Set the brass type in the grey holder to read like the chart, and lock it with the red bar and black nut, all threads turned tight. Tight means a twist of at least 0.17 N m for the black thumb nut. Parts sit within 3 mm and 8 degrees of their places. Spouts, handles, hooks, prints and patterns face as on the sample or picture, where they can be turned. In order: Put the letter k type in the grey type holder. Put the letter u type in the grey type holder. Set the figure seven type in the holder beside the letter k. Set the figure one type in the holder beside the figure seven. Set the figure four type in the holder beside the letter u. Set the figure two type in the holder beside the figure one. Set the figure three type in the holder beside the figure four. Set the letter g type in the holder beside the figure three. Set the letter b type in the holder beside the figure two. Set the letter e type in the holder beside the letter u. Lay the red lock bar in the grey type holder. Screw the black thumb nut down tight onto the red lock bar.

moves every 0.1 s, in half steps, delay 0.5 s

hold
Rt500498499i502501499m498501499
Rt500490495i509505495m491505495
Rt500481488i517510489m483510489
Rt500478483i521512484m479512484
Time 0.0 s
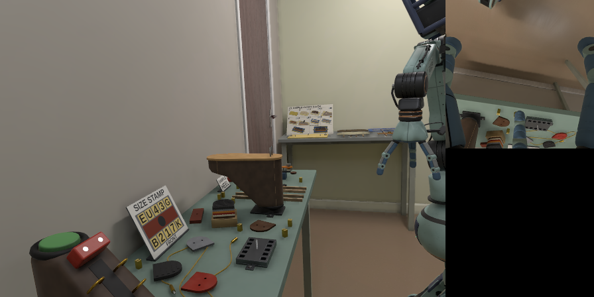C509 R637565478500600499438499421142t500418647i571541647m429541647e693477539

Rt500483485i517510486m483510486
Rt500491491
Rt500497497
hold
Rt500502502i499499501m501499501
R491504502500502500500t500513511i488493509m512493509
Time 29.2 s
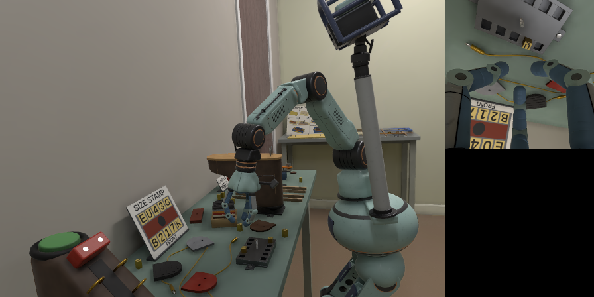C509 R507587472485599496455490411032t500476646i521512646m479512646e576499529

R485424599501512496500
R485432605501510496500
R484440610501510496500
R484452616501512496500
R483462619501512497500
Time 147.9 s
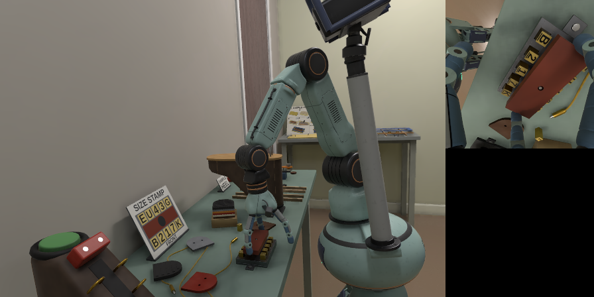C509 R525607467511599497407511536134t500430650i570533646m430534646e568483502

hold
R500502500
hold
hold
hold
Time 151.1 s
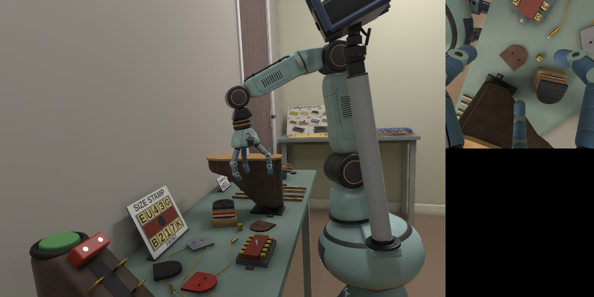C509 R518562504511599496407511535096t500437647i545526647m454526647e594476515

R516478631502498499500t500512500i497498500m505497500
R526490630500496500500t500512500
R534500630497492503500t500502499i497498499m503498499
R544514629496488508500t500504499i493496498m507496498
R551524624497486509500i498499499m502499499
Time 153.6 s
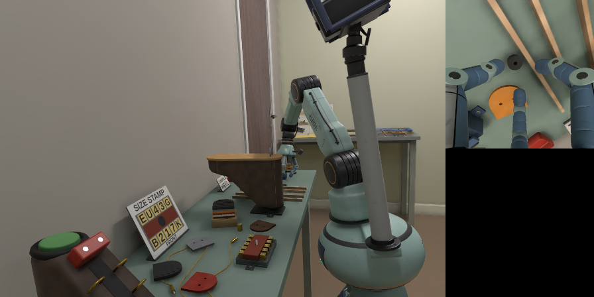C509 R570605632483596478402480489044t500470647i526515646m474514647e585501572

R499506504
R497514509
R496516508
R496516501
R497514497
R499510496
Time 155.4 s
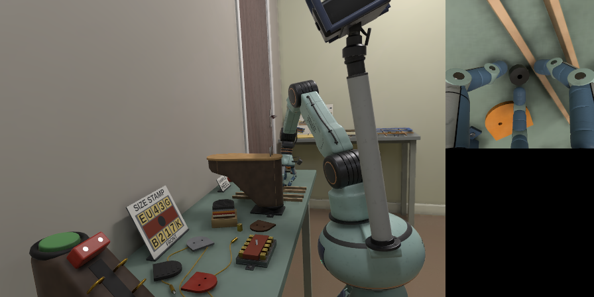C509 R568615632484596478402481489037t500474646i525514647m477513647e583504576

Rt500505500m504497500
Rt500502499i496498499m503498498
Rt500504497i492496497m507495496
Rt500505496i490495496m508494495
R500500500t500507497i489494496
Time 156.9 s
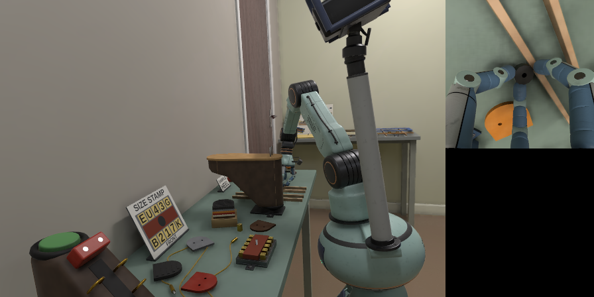C509 R568615632483596478402481489022t500485645i524513646m487508645e583504576

R485454486
Rt500501502i500500502m500500503
Rt500504500i497498500m503498500
R500500500500500500500t500505500i496498500m505497500
Rt500505500i496498500m505497500
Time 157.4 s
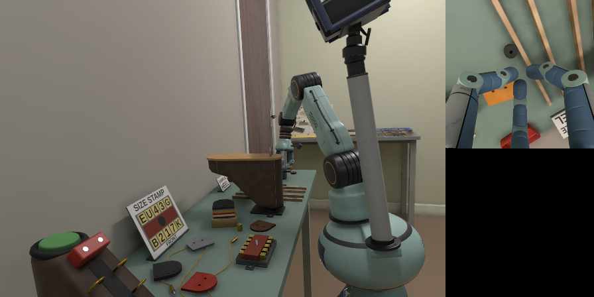C509 R567592632484597480404480479010t500489644i515509644m491505643e584497568

Rt500504500i496498500m504497500
R501506502t500489499i502501500m492504499
R503522503497502497500t500476500i513507500m481510499
R507544502494504494500t500479499
R507570502489506491500m488507500
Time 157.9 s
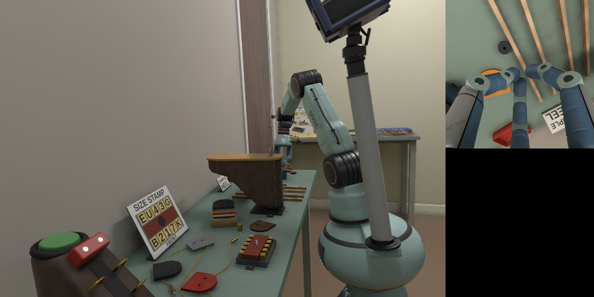C509 R566589631485597480405480476006t500493647i514508646m492505647e584495564

R507580502486506490500
R504566499491504492500t500499500i502501500
R500540494
R500516494
hold
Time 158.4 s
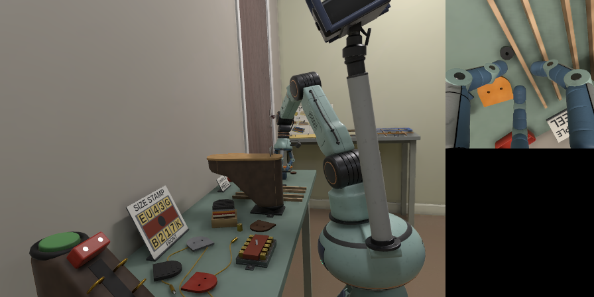C509 R567596631487596477404482478037t500472647i523513646m477513647e583497567

R500500500
hold
R499506498
R498526492
R496538489
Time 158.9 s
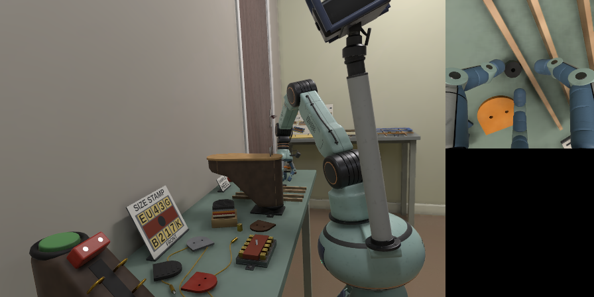C509 R567608630491596472403485482043t500470646i525515647m475515647e582503574

R498530492
R499516496
hold
R499502498
hold
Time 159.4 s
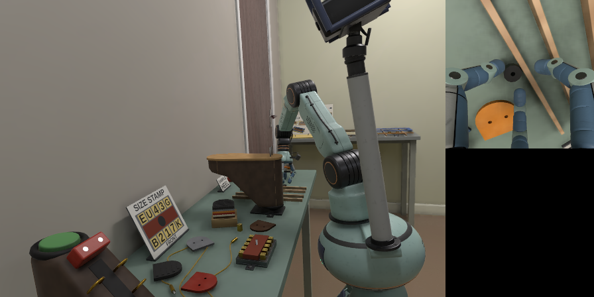C509 R567612629491596472403485482043t500470646i525515647m475515647e581504575

hold
Rt500508500i493496500m507496500
Rt500502499i498499499m503498499
Rt500501500i499499500m501499500
Rt500504500i496498500m504498500
Rt500503501i497498501
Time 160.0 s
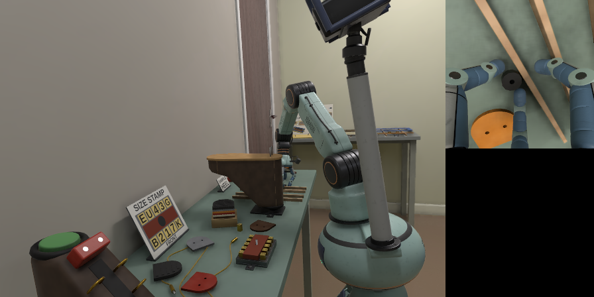C509 R567615628491596472403485482043t500470646i525515647m475515647e581505576

Rt500504500i496498500
Rt500501500m501499500
Rt500505498i495497497m505496497
Rt500508497i490494495m510493495
Rt500511495i488493494m513491493
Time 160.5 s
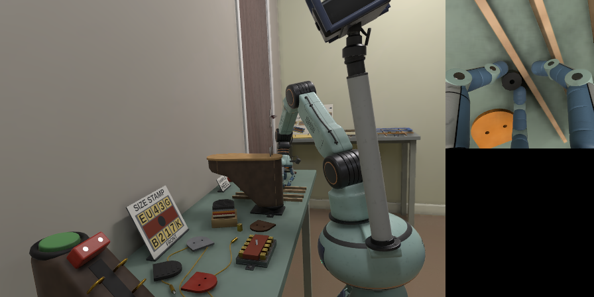C509 R567615628491596472403485482032t500476646i521512647m479512647e581505576

hold
Rt500510496m511490494
Rt500508497i496498498m508491496
Rt500507498i501500501m507490497
Rm507490496
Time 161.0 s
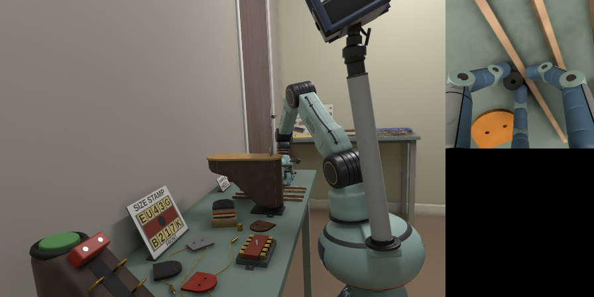C509 R567615628491596472403485482022t500478646i512507643m483512646e581505576

R500496500t500508497i500500501
R501486502m508490495
R506478505t500509496i499500499
R519476515m508489495
R532480523
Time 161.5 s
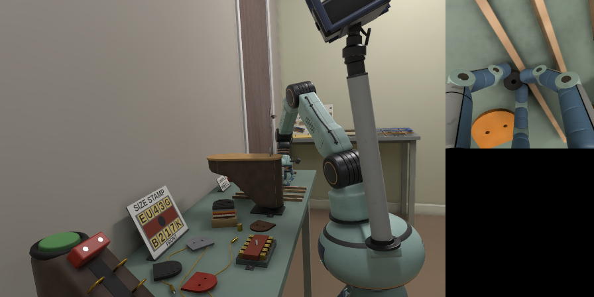C509 R567615628491596472403485482018t500479646i508505642m484512646e581505576

R537498526t500509496m508488494
R534514521i499499500
R518522511t500510496
R506518505i499499499
R500510500m509487494
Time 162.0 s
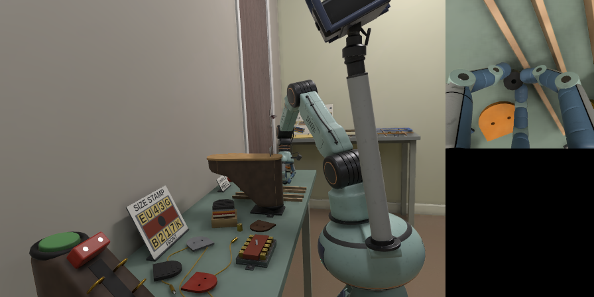C509 R570610631491596472403485482018t500479646i508505641m484512646e582504575

Ri499499499
hold
hold
R500502500
R500506500
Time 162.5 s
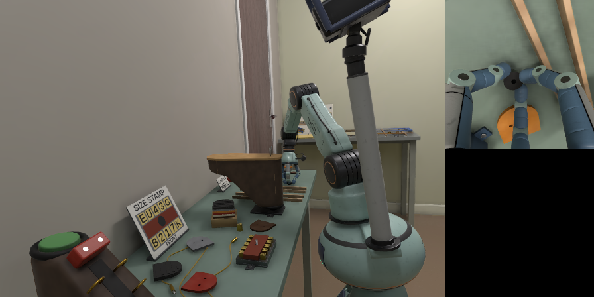C509 R575613634491596472403485482017t500479646i507504641m484512646e585507579

R500508500m508486494
R500506500
R500504500
R500504500
R500506500
R500500500
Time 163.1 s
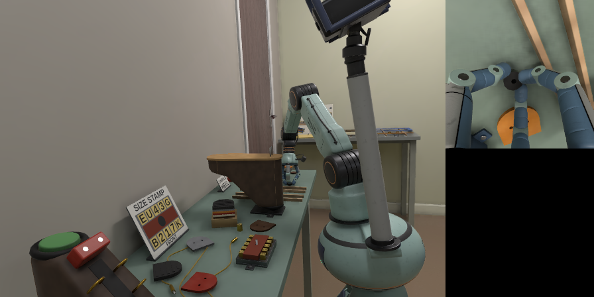C509 R575614634491596472403485482016t500479646i507503640m484512646e585507579

hold
hold
hold
hold
Ri500501500m507486494
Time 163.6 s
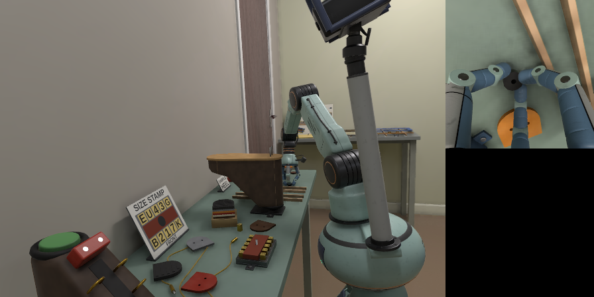C509 R575615634491596472403486482016t500479646i506503640m483511646e585508579

Rt500506498m505493497
R500500500t500501500i500500501m501499500
Rt500498500i502501500m499501500
Rt500496500i504502501m497501500
R500500500t500492500i511506502m493503500
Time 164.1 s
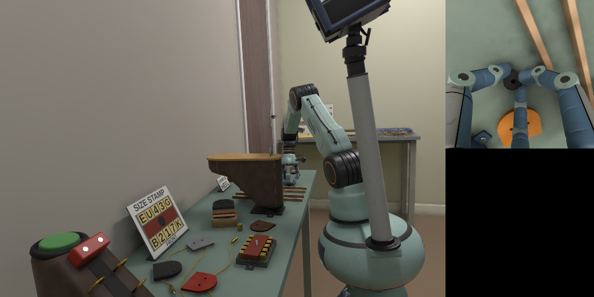C509 R575615634491596472403486482016t500479646i506503640m483511646e585508579

Rt500492500i513507504m492503500
Rt500497500i512507504m495502500
Ri509505503m498500500
Ri506503502
Ri503502501
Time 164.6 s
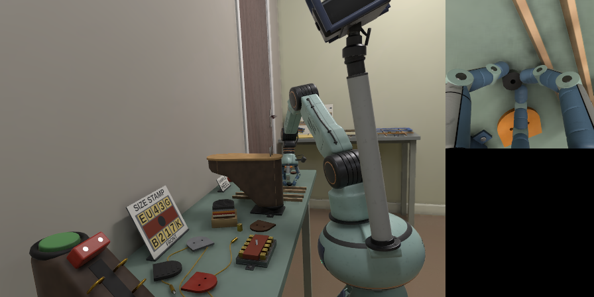C509 R575615634491596472403486482023t500475647i509505641m481513646e585508579

R500498500i502501501
Ri501501501
hold
hold
R501502502508500498500
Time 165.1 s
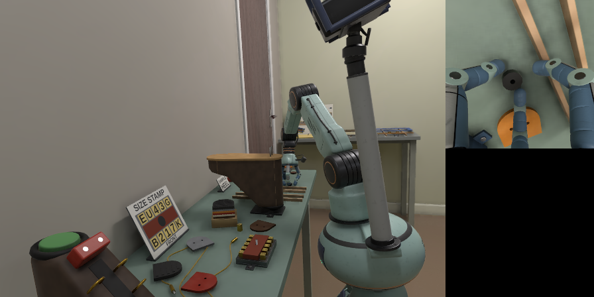C509 R575615634491596472403485482041t500470647i524513646m475515647e585508579

R501502504519500494500
R501502504527500492500
R501502504529500491500
R501502504527500492500
R501502504521500493500
R501500502513500496500
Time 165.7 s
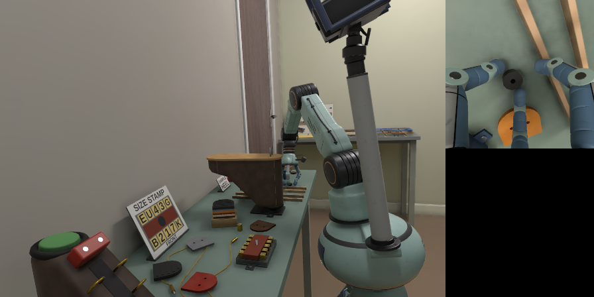C509 R575615635492596474403486481043t500470647i525515647m475515647e585507578

hold
hold
hold
Rt500505500i495497500m504497500
hold
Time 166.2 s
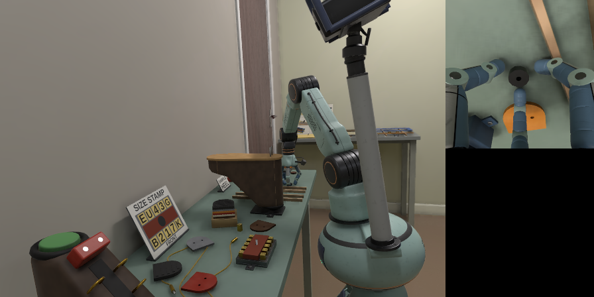C509 R576616636498600497402498480043t500470647i525515647m475515647e582500570

Rt500505500i495497500m504497500
Rt500505500i495497500m504498500
Rt500505500i495497500m504498500
Rt500505500i495497500m504498500
Rt500505500i495497500m504498500
Rt500500499i499499500m505498500
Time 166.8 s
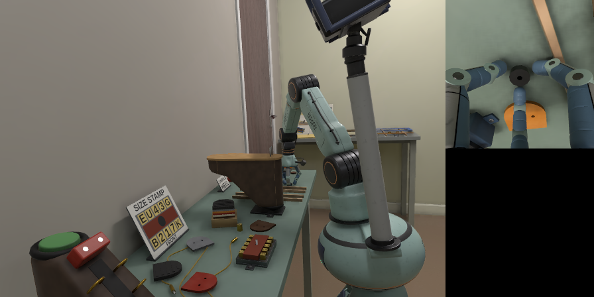C509 R576616636499600500402499480036t500474647i522513647m477513647e582499569

Rt500503498i495497497m504498498
R500502500t500508496i490494494m509495495
Rt500512495i485492491m513492492
Ri486492492
hold
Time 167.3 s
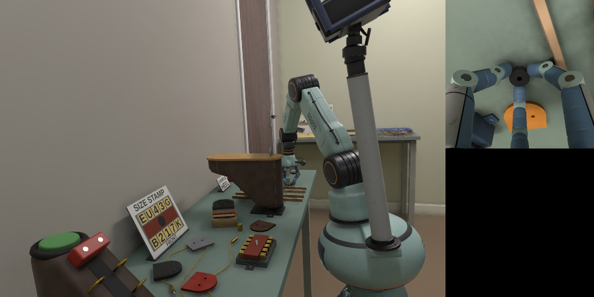C509 R576616636499600500402499480023t500480647i516510648m482510647e582499569

Rt500509497i489493495m511495495
Rt500508497i491494496m509496496
hold
hold
hold
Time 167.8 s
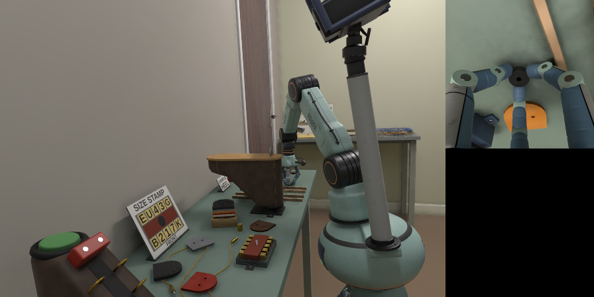C509 R576616636499600500402499480021t500481646i515509646m483509646e582499569

R500492500
R500476500
R497448497499496498500
R491416492499492498500
R480398481500486500500
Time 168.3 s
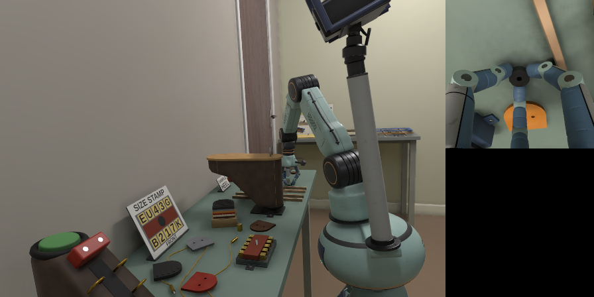C509 R576616636499600500402499480021t500481646i516509647m484509646e582499569

R465392467500478500500i489493495m509494496
R452396454498468501500t500509496i488492494m510494495
R444404446498460501500t500511495i487492493m512493494
R435412440498454501500i487492492m513493493
R429422434498446501500
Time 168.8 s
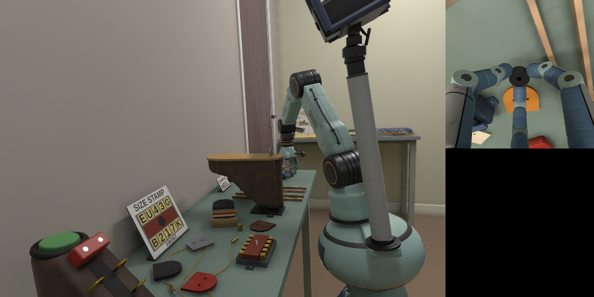C509 R575602635500600500403500476021t500481646i516509647m484510646e583495564

R427426433498442501500
R429430432498442501500
R428430430498442501500
R428430428498442501500
R426434424498440501500
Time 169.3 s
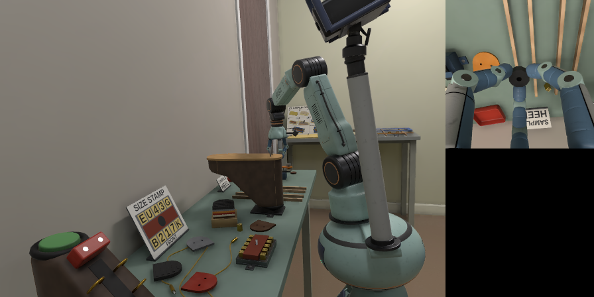C509 R560575621500600500418500443021t500481646i515509646m483509646e581484544

R428442417498442501500
R432448410498442501500
R437458404498442501500
R439468397498440501500
R443478392498440501500
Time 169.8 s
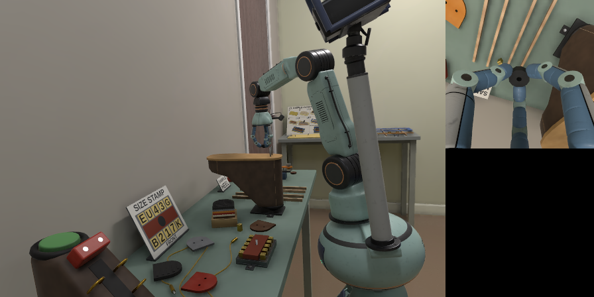C509 R540555601501600500460500409021t500481646i515509646m483509646e582480528

R451490390498442501500
R456498384498442501500
R463508380496440501500
R469520380496440501500
R476530382498442501500i488491494
